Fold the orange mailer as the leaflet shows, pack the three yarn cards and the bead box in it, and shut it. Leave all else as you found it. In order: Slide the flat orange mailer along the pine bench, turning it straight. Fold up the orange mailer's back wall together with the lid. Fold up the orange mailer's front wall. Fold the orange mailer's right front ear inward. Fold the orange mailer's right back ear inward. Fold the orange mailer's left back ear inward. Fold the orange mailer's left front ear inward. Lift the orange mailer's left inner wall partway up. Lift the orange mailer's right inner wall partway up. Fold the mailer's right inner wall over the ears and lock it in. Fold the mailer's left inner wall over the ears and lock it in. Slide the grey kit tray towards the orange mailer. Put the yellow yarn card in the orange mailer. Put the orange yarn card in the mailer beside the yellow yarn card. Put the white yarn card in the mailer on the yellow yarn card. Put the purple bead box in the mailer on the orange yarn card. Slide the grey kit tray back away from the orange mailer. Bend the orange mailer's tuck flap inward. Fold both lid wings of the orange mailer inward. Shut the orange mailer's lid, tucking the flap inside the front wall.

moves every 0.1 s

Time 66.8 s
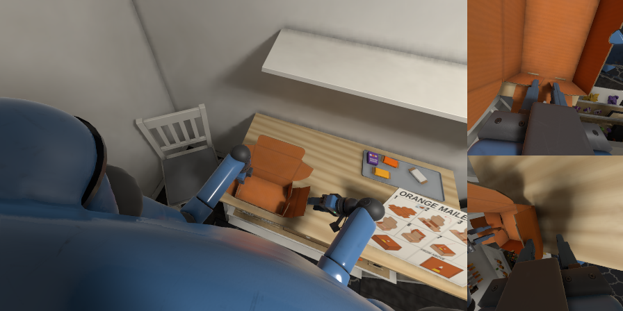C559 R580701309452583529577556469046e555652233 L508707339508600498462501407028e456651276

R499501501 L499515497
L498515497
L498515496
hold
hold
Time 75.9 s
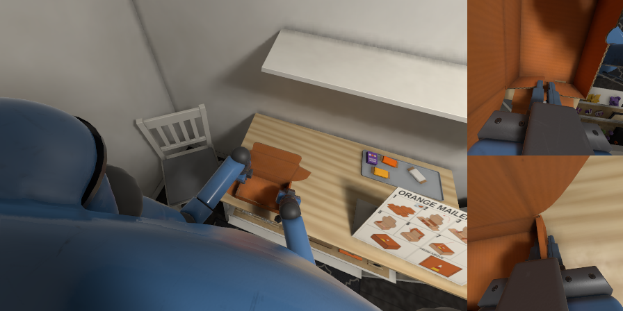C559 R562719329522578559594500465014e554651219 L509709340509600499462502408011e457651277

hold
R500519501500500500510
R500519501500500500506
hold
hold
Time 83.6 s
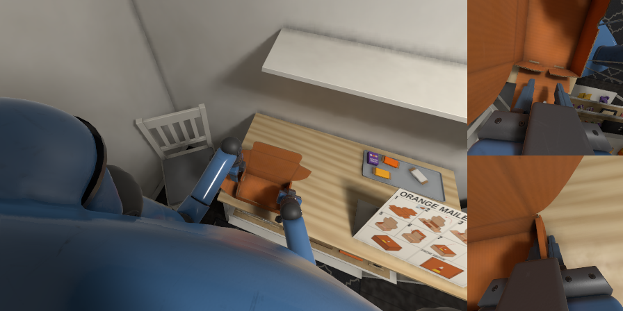C559 R562718327522578559594500465016e553650216 L500699340510599495469498405042e455651274

L475491510488470495500
L478499509487467495500
L480500509487467495500
L481500508487467495500
L481501508487467495500
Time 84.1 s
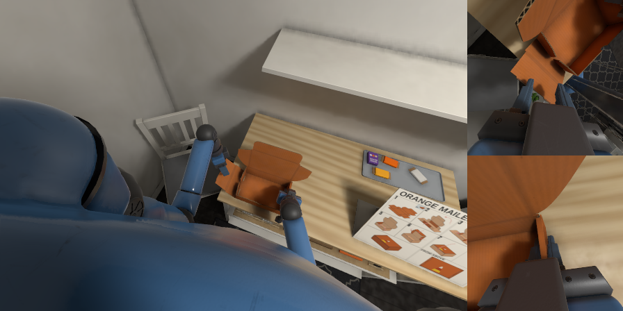C559 R562718328522578559594500465014e553651216 L486694346529594482529474408046e454651278

L480501508487468495500
L480501508487468495500
L481501508487467495500
L482504507488468495500
L485515506489472496500
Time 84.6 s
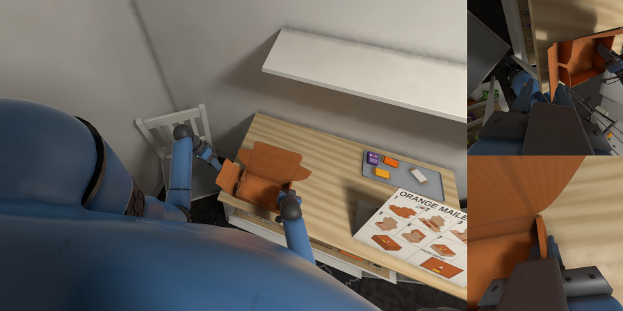C559 R562718328522578559594500465014e553651216 L475694350549586485571450450046e451651279

L490526504491477497500
L501529500495487498500
R500503500500500500500 L509526497
L508516497
hold
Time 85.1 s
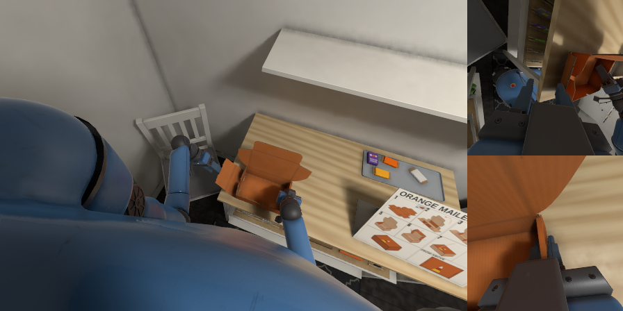C559 R562718328522578559594500465014e553651217 L475706350555582488578444471046e451651277

hold
hold
hold
hold
L500500499
hold
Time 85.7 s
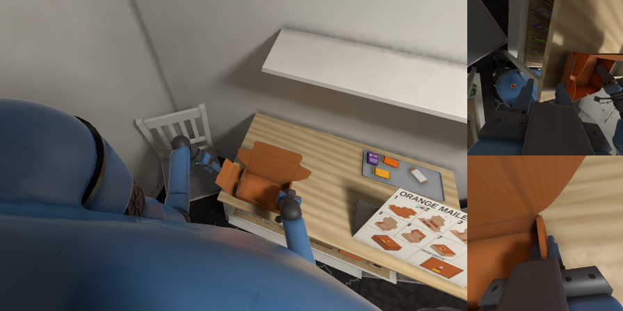C559 R562718328522578559594500465014e553651217 L475706350555583489578444471046e451651277

hold
hold
L507500499
L516496496500499500500
L527487491
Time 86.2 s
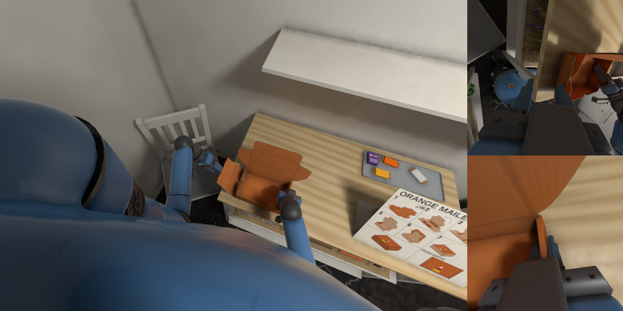C559 R562718328522577559594500465014e553651216 L480704348555583489578444472046e452651276

L535480487
L541481484
L543489483
L539501485500500501500
L533511488501500503500
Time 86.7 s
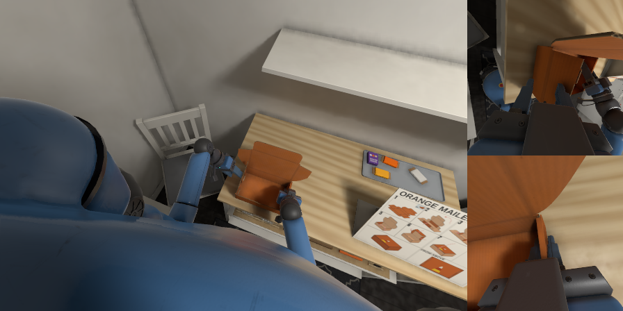C559 R562718328522577559594500466014e553651217 L501698340553584490579446471046e452652269

L526517491502500505500
L520519493503500506500
L513519495503500508500
L508519498505500510494
L506518503513497512500
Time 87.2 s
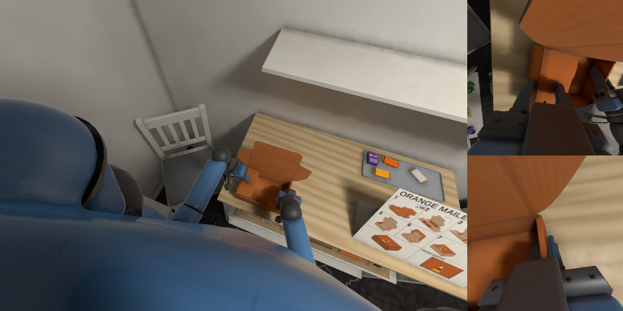C559 R562718328522577559594500466014e553651217 L510708338540592497587462468046e452652268

L505517509522495513492
L504518514530494512500
L503520517536494510500
L504520517534496505500
L504516515528499501486
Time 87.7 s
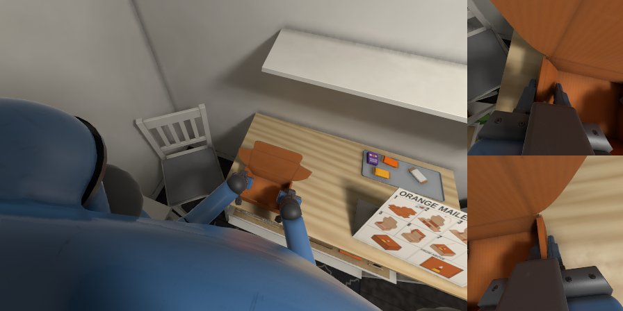C559 R562718328522578559594500465014e553651217 L512716345521583552594498466035e444651261

L501511509517500501500
L499508504506500502490
L495507504502499503490
L493506505501498502490
L492504505500498502490
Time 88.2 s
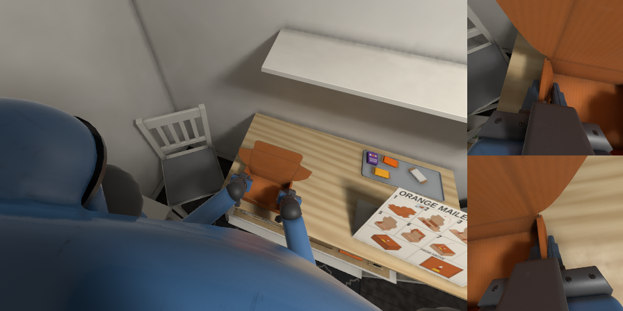C559 R562718328522578559594500465014e553651217 L511716347523578559593500464026e441650260

L493502505500498502490
L494501504500498501490
L495500503500498501490
L497500502500498502490
L498501502501498502491
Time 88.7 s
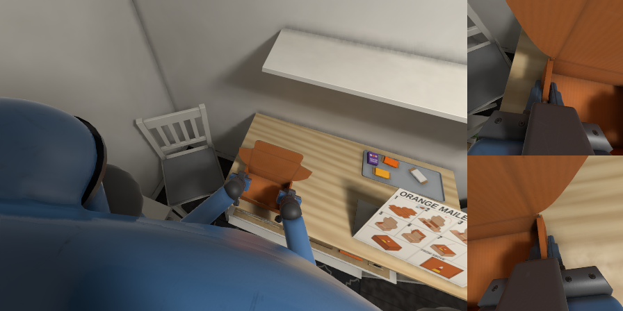C559 R562718328522578559594501465014e553651217 L510715347524578558594498465018e441650258

L498502502501499502491
L498502502500499502491
L498502501500499502492
L499502501
L500502501500499502520
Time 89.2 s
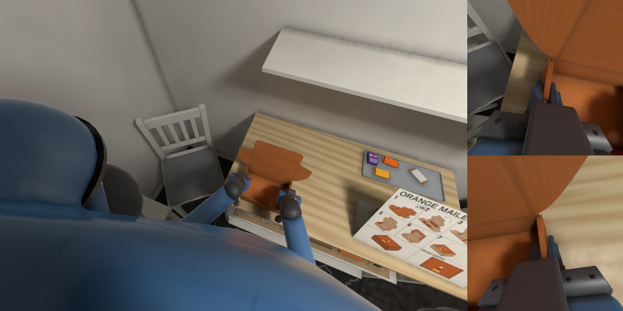C559 R562718328522578559594500465014e553651217 L510715347523577559594498465016e441650258

L502503500
L505505499
L506507498
L505508498500500501488
L501506499501500502500
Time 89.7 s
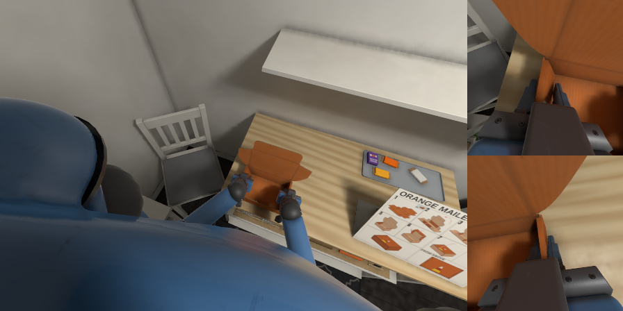C559 R562718328522578559594500465014e553651217 L512718347521578559594500466036e442651260

L498504501501500503490
L495502502
L495499502501500500490
L496498503501499500490
L497497502500499499490
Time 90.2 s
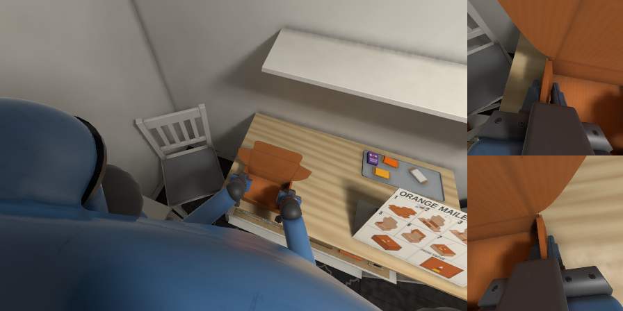C559 R562718328522578559594500465014e553651217 L510717347521578559594502465027e442650260

L498497501499500499480
L498497501500500499500
hold
hold
L500500501
L500500501500500500500
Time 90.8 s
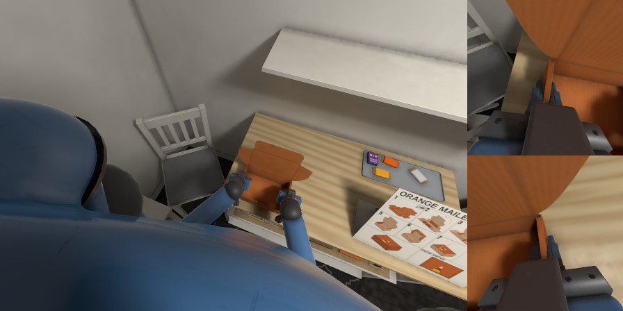C559 R562718328521578559594501465014e553651217 L509716347522578559594500465014e441650259

hold
hold
L500509500
L501516500
L501516500
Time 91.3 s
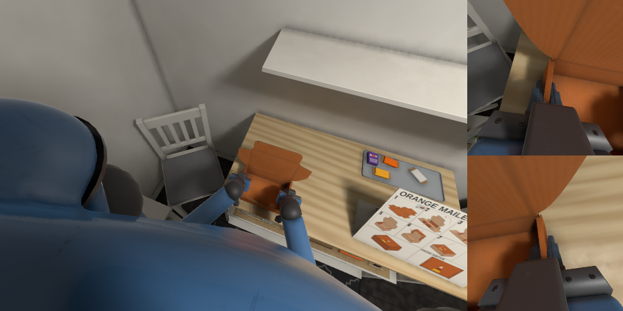C559 R563718328522578559594500465014e553651217 L510717348523577559594499465014e442650259

L500518500
L499520500
L499521500
L499521500
L499520500499499501510
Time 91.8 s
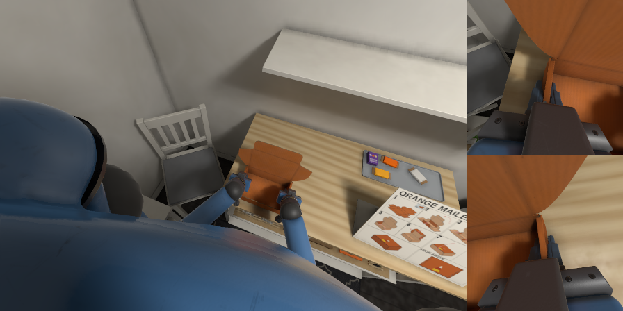C559 R563718329522578559594500465014e554651218 L511718348523577559593499464014e443651261

L499520500500499501505
hold
hold
hold
hold
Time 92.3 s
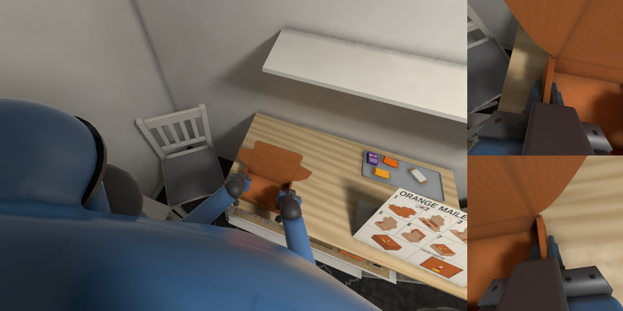C559 R563718328522578559594500465014e554651218 L511719348523580556593498463019e444651261

hold
L499517503
L499519503
hold
R500503501500499500516 L498517503505497501511
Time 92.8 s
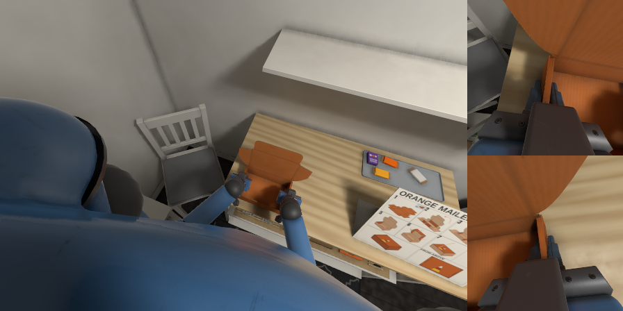C559 R563718328522578559594500465014e554651218 L511720347524580554593498463019e444651261

R500501502 L498509504
R501499503 L498501504
R501497503 L499495504
R500497501 L500492503
R500499500
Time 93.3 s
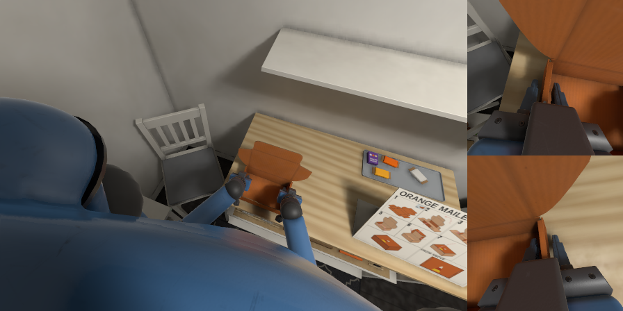C559 R562717328522578559594500465030e553651216 L510716347522579558594500465030e442650259

L499498500
hold
hold
hold
hold
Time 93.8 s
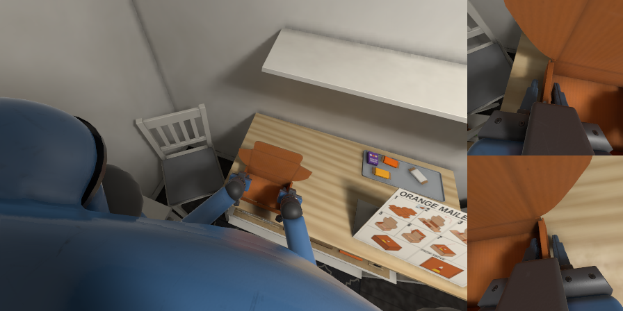C559 R562717328522578559594500466030e553651217 L510716347522578559594500465030e442650259

hold
R500501499
R499501498
hold
hold
hold
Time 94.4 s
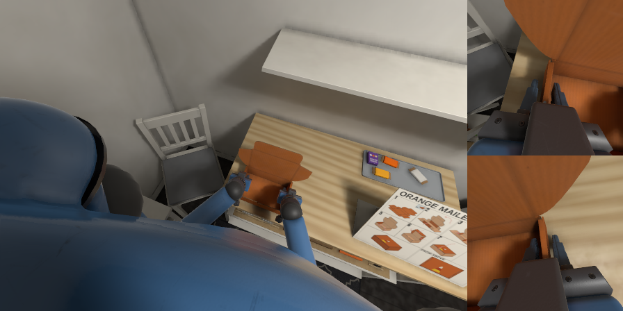C559 R562717328522578559594500466030e553650216 L510716347522578559594500465030e442650259

R501504500500501500477 L505505499500500499504
R501505499 L510508498500501500494
R501505499 L507506499501501502500
R501505499 L500504500501500503477
R500504500 L495503502
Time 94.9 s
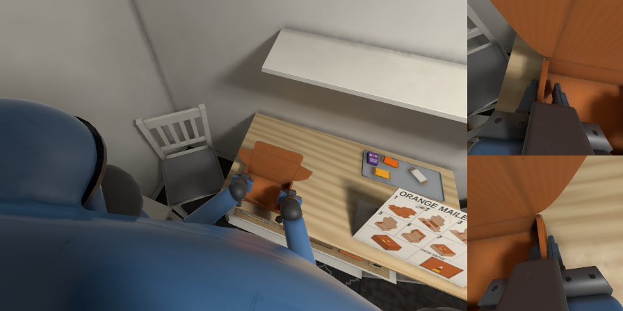C559 R563718328522578559594500465014e553651217 L512718347520578559594503465029e443651261

L492502503
L494501503
L496500503
L496498503
L496498502
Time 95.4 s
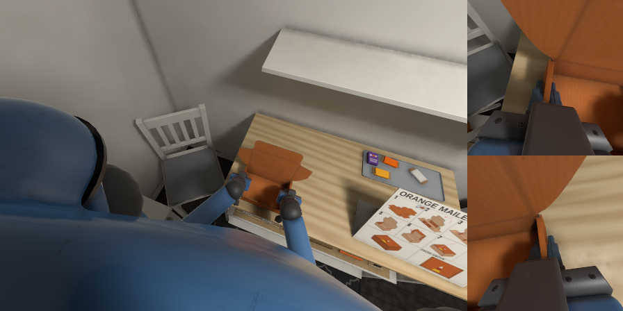C559 R562718328522578559594501465013e553651217 L510717348521578559593502464013e442650259

L496499501
hold
hold
L497507501
L498513501
L498514501501500500500
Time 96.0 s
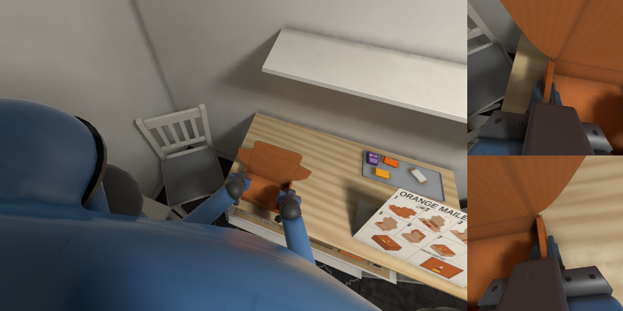C559 R562718328522578559593500464013e554651217 L510718348521578559593501464013e443651260

L497517500
L497519500500499500500
L497520500
L498519500500499500500
L499519500500499499510
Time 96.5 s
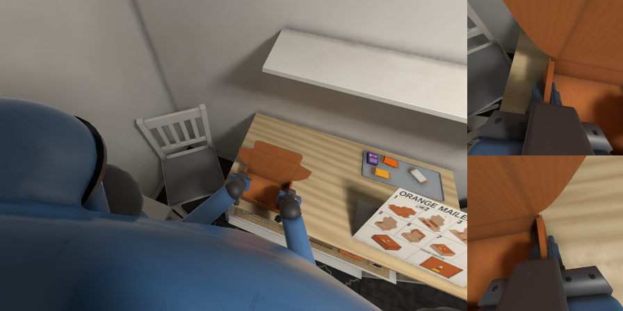C559 R563718329523578559593500464013e554651218 L510719349522578559593500464014e443651261

L499519500500499499506
hold
L500521499
L500521500501499500500
hold
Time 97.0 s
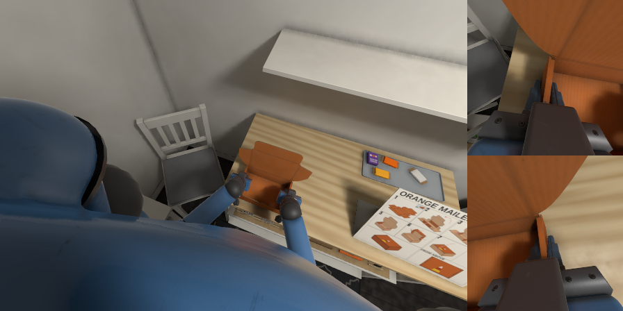C559 R563718328523578559593500464013e554651218 L511720348524580555593498463020e444651261

R502503500500499500517 L500516501504497500511
R502502500 L500509502505497500500
R501501501 L499501503
R501498501 L499495503
R500497501 L499492503
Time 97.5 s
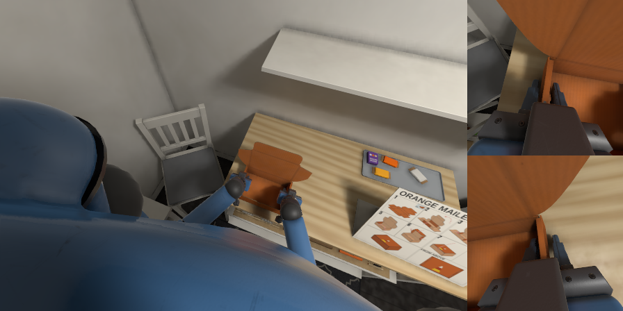C559 R562717327522578559594500465030e553650216 L510718347523580556593499464031e442651259

R500498500 L499494502
hold
L499500500
hold
hold
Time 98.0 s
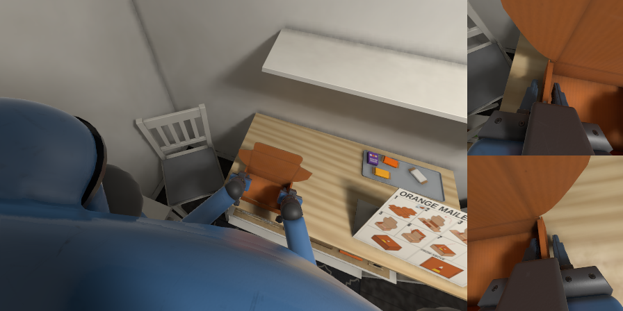C559 R563716328522578559594500465030e553650216 L510716347522578559594500465031e442650259

hold
hold
hold
R498501500 L499501500
R496501499 L497501499 B502498500
R494502499 L494501499 B504495500
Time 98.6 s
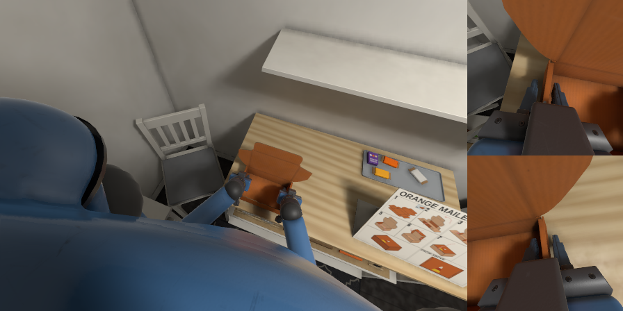C559 R562716328522577559594500465030e554650216 L510716347523578559594500465031e442650259

R492502498 L492502499 B505492500
R490502498 L490502498 B506491500
R489502497 L488502496 B508490499
R487502497 L487501496 B508489499
R485502497 L486502497 B508488499
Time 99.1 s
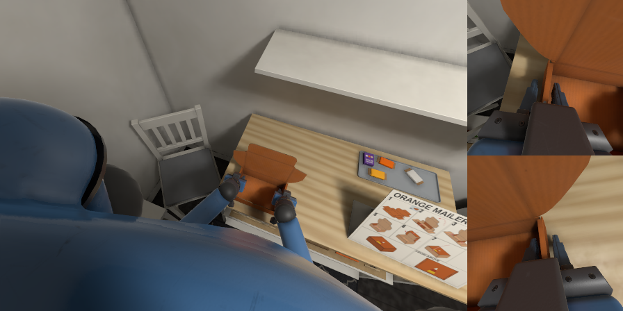C559 R556717326522577559594500465030e555650215 L503716346523578559594500465031e439649254

R486501497 L486502497 B508489500
R487501497 L487501497 B508490500
R489502498 L488501497 B507491499
R490502498 L490501498 B506492499
R492501498 L493502498 B504494500
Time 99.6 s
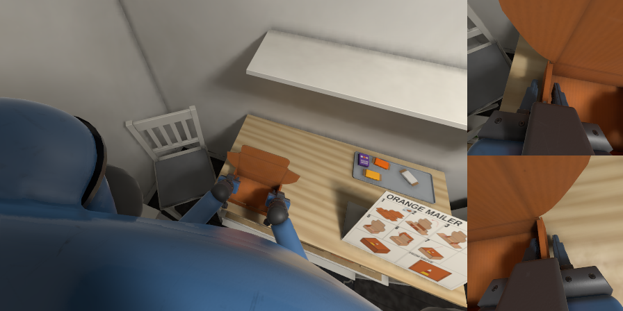C559 R549717324522578559594500465030e556650215 L497716344523578559594500465031e436648249

L495502499 B502496500
R498501499
hold
R499501500
L500501500
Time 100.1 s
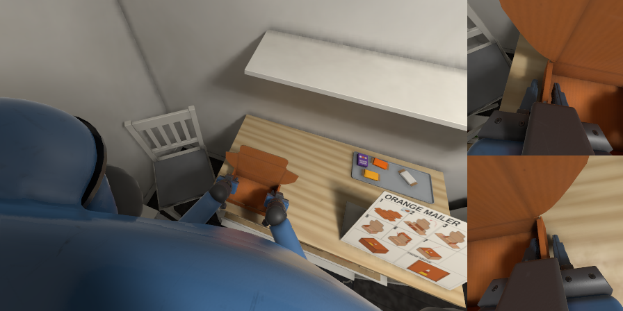C559 R548717324522577559594500465030e557650216 L496717344523578559594500465031e437648249

hold
hold
hold
hold
R500500500e501504498 L500500500e499504498
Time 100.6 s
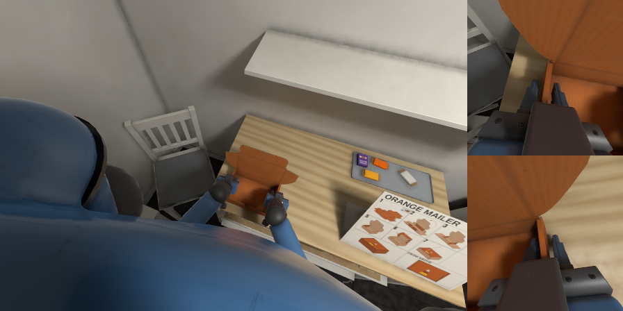C559 R548717324522578559594500465030e557650216 L496716344522578559594500465031e436648248

Re501508497 Le498508497
Re501511497 Le498510497
Re501512497 Le498511497
Re501514496 Le497513497
Re501516496 Le497516496
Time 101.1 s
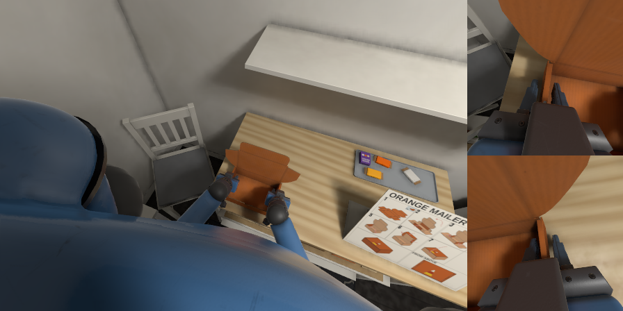C559 R548711324522578559594500465030e557651214 L496711344523578559594500465031e436648247

Re501518497 Le497518497
Re501519497 Le498519497
Re501520498 Le498519497
Re501520498 Le498519498
Re500520499 Le499520498
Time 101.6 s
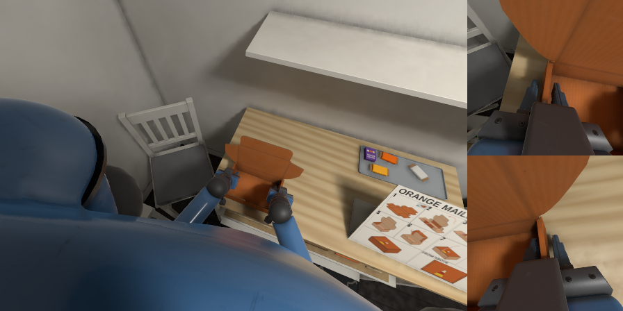C559 R548699324522578559594500465030e558650213 L496699344523578559594500465031e435647246

Re500520500 Le499520499
Re500520500 Le500520499
Re500520501 Le500520500
Re500520501 Le500519500
Re500517502 Le501517501
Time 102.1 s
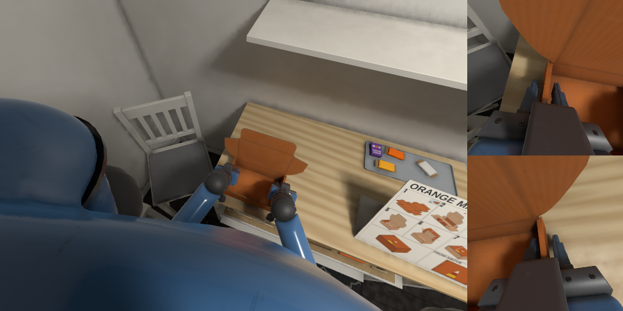C559 R548688324522578559594500465030e558650213 L496688344523578559594500465031e434647246

Re500514502 Le501514501
R500502500e500511502 L500502500e501511501
Re500508501 Le501508501
hold
hold
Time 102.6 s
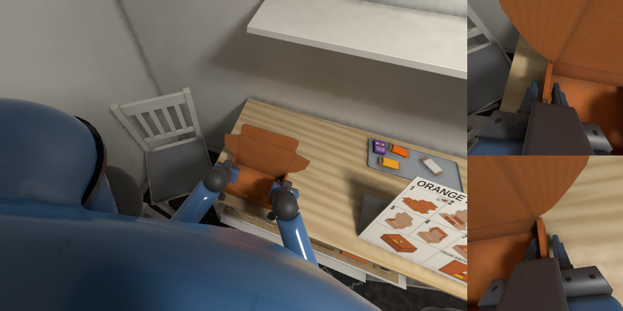C559 R548683324522578559594500465030e557650213 L496683344523578559594500465031e435647246

hold
hold
R500484500 L500483500
R500465499499500500492 L499463500500501500506
R503455496496500501500 L497450500501506498500
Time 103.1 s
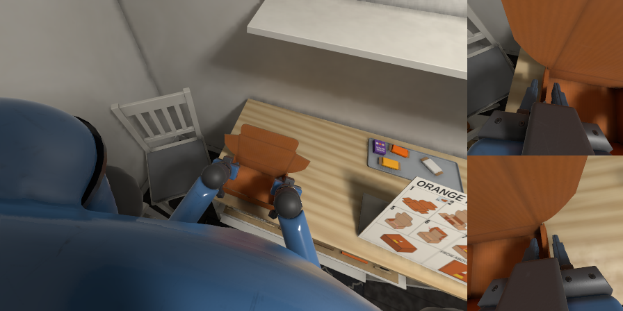C559 R548673324522578558594500465030e557650215 L495672344524577558593499463031e435647247

R508456492492500503500 L493449501501512495500
R513474486485501506500 L489460501501518494500
R518494480479501508500 L487473501502522492500
R523504478480502509500 L486479502502524491500
R530507481486505508500 L485480502503526490500
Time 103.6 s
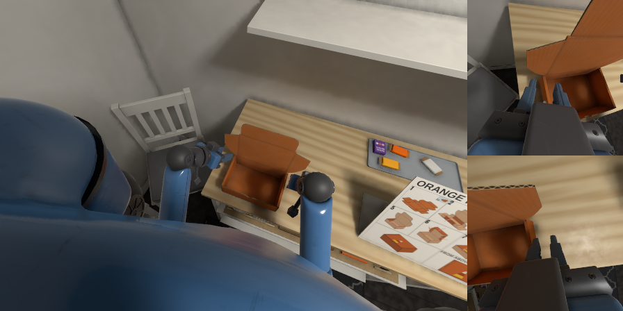C559 R558664315512594533593502463022e553651227 L489653344555570546572489431037e448648245

R537510486492508507500 L485480502503528490504
R544510498495514505500 L486479503504530489500
R550509513497521502500 L488476505504532488500
R552509521497525500500 L497473511507529485500
R553509523497527501500 L509470518509525482500
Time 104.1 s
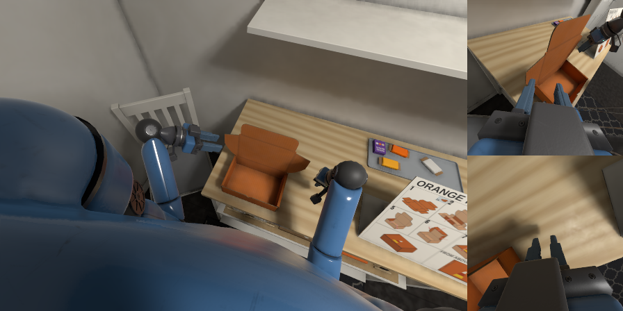C559 R581668317513597522578504437022e555651237 L483640347584552516527487404041e452652271

R553508523497527501500 L520467521508523482500
R554507522496527501500 L526465523507523483500
R554508522498526501500 L524470521505520486500
R554508523500526499500 L519477517503515490500
R553508522501526498500 L511487510502508494500
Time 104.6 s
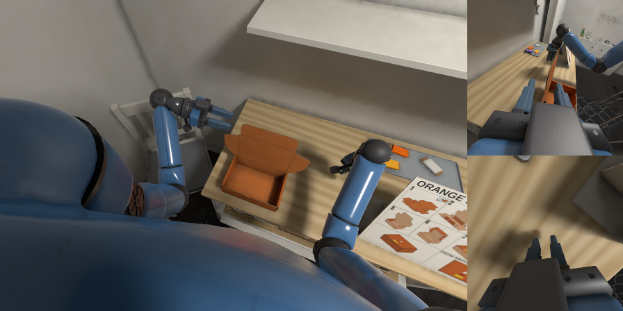C559 R612673331519598508534502406022e566646257 L495623358595525484484498401041e448647297

R553507522502526498500
R553507522502526498500
R553507522502526498500 L499501499500500500500
R553508523503526498500
R553508523503526498500
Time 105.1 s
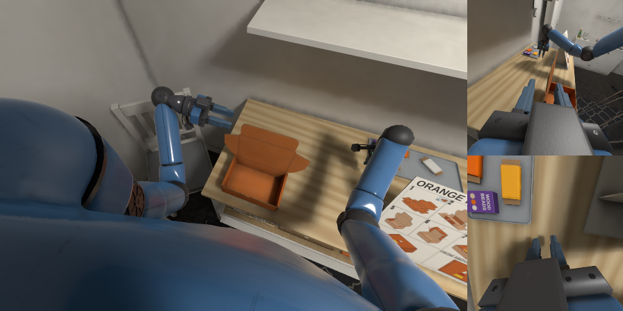C559 R639676342523597502490504401022e582634275 L495622359595524483483498402041e448646299

R545506520502522498500
R535505516502517498500
R523503510501511498500
R511501506501506498500
hold
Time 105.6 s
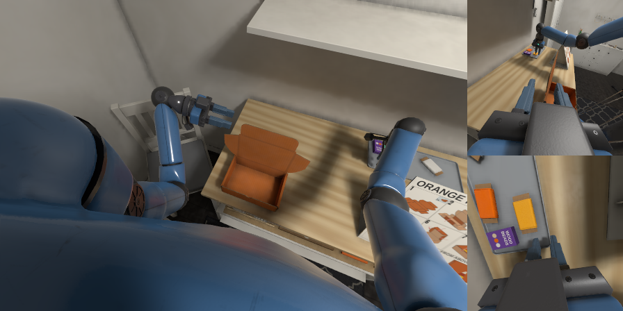C559 R655678348525597497463507407022e593620286 L495622359595524483483498401041e448646299

hold
R500501501
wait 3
L500501499
hold
hold
R499512496499499501500
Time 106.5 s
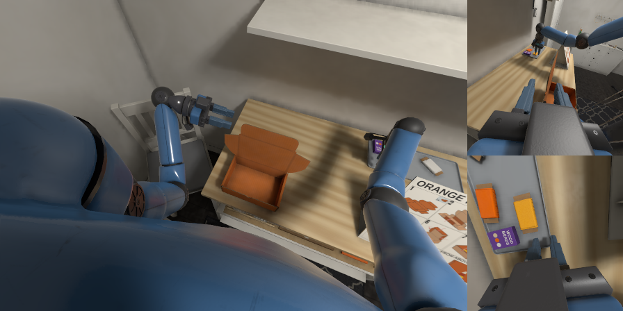C559 R655678349525597497463507407022e593620286 L495622359595524483483498401041e448646299

R499523492498498501500
R500525493
R500520497500499500478
R500512499
hold
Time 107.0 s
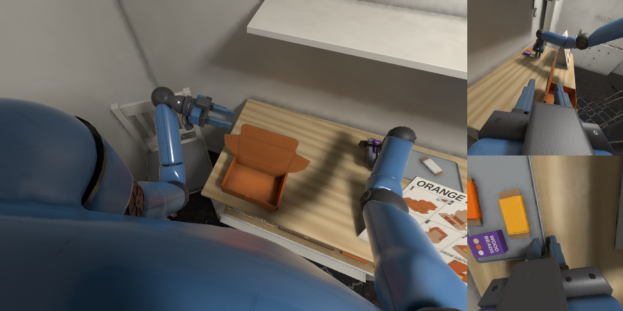C559 R655688346524597496465505406013e593620285 L495622359595524483483498401041e448646299

hold
hold
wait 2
R500501500500500500500
hold
hold
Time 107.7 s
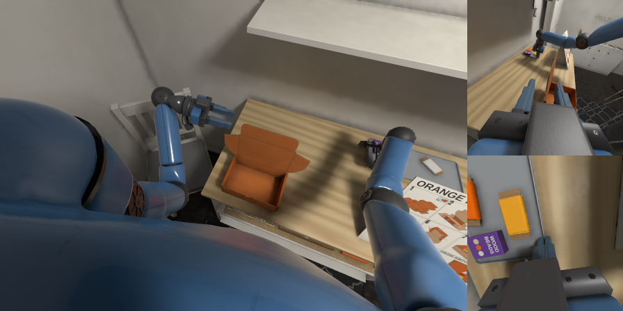C559 R655688346524597496465505406003e594620285 L495622359595524483483498401041e448646299

R491501500500499500500
R482501500500498500500
R474501499500496500500
R468501498500495500500
R462501495501493500500
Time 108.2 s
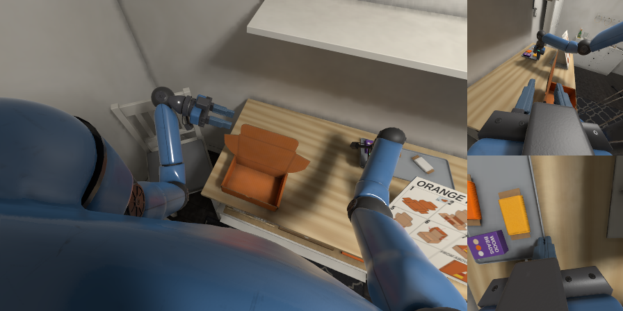C559 R646688346524597497469505405003e586628281 L495622359595524483483498401041e448647299

R459501493501492500500
R459501490500491500500
R460501488500489500500
R461501485500488500500
R462501482500488500500
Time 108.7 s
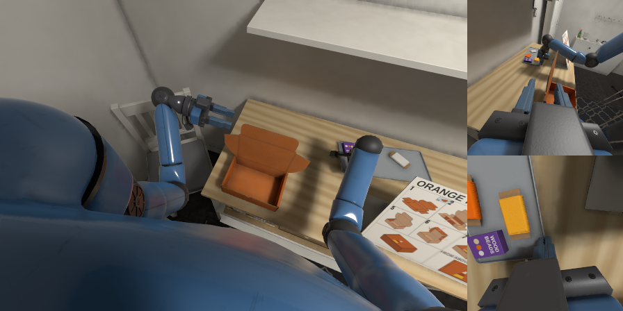C559 R622688339525597502489505401003e572641267 L495622359595524483483498401041e448646299

R464501479500487500500
R466501477500486500500
R467501474500485500500
R468501472500485500500
R470501471500485500500
